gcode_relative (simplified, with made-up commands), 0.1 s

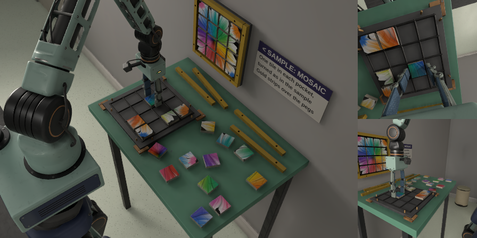R 453 214 39, 0 1 -100, 0 100 1, 54. Base. Camera -58 -628 1035, 39 53 -75, 80 -60 0

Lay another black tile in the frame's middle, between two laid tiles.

G91 G1 X0.1 Y0.1 Z1.1 A0.0 B0.0 C0.0 S60.9
